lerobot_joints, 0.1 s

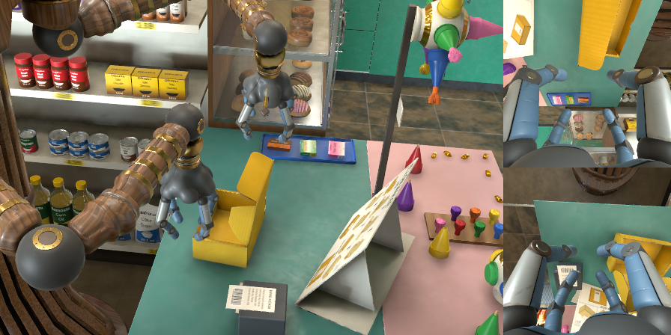R joints 28 78 -86 116 81 -98 27, 555 -4 218, 0 0 -100, 50 87 0, 59, tips 0 -40 179, 39 0 179, 0 39 179, -39 0 179. L joints 57 102 -91 109 95 -98 111, 632 351 324, -6 24 -97, -53 -83 -17, 106, tips 0 63 179, 63 0 179, 0 -63 179, -62 0 179. Torso joints 340. Base. Camera 1026 -1014 1140, -25 79 -56, 95 32 3
{"right_j1.pos": 28.3, "right_j2.pos": 78.5, "right_j3.pos": -86.4, "right_j4.pos": 116.4, "right_j5.pos": 81.0, "right_j6.pos": -98.1, "right_j7.pos": 27.0, "right_grip.pos": 30, "right_thumb_x.pos": 0.0, "right_thumb_y.pos": -39.6, "right_thumb_z.pos": 178.6, "right_index_x.pos": 39.4, "right_index_y.pos": 0.1, "right_index_z.pos": 178.7, "right_middle_x.pos": -0.2, "right_middle_y.pos": 39.3, "right_middle_z.pos": 178.7, "right_ring_x.pos": -39.4, "right_ring_y.pos": 0.1, "right_ring_z.pos": 179.0, "left_j1.pos": 56.6, "left_j2.pos": 101.8, "left_j3.pos": -90.9, "left_j4.pos": 109.4, "left_j5.pos": 94.7, "left_j6.pos": -98.0, "left_j7.pos": 110.6, "left_grip.pos": 54, "left_thumb_x.pos": 0.0, "left_thumb_y.pos": 63.0, "left_thumb_z.pos": 179.1, "left_index_x.pos": 63.0, "left_index_y.pos": -0.2, "left_index_z.pos": 179.1, "left_middle_x.pos": 0.0, "left_middle_y.pos": -62.9, "left_middle_z.pos": 179.1, "left_ring_x.pos": -62.3, "left_ring_y.pos": -0.3, "left_ring_z.pos": 179.0, "t1.pos": 340.0, "forward.pos": 0.0, "left.pos": 0.0, "turn_left.pos": 0.0}

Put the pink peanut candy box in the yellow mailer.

{"right_j1.pos": 28.2, "right_j2.pos": 78.5, "right_j3.pos": -86.4, "right_j4.pos": 116.5, "right_j5.pos": 81.0, "right_j6.pos": -98.2, "right_j7.pos": 27.1, "right_grip.pos": 31, "right_thumb_x.pos": 0.0, "right_thumb_y.pos": -38.8, "right_thumb_z.pos": 178.8, "right_index_x.pos": 39.6, "right_index_y.pos": 0.1, "right_index_z.pos": 178.8, "right_middle_x.pos": -0.2, "right_middle_y.pos": 39.6, "right_middle_z.pos": 178.8, "right_ring_x.pos": -40.4, "right_ring_y.pos": 0.0, "right_ring_z.pos": 178.8, "left_j1.pos": 56.8, "left_j2.pos": 101.8, "left_j3.pos": -90.8, "left_j4.pos": 109.6, "left_j5.pos": 94.7, "left_j6.pos": -98.0, "left_j7.pos": 110.6, "left_grip.pos": 54, "left_thumb_x.pos": 0.0, "left_thumb_y.pos": 63.1, "left_thumb_z.pos": 179.1, "left_index_x.pos": 63.2, "left_index_y.pos": -0.3, "left_index_z.pos": 179.1, "left_middle_x.pos": 0.0, "left_middle_y.pos": -63.2, "left_middle_z.pos": 179.1, "left_ring_x.pos": -62.4, "left_ring_y.pos": -0.3, "left_ring_z.pos": 178.9, "t1.pos": 339.9, "forward.pos": 24.0, "left.pos": -0.1, "turn_left.pos": -1.7}
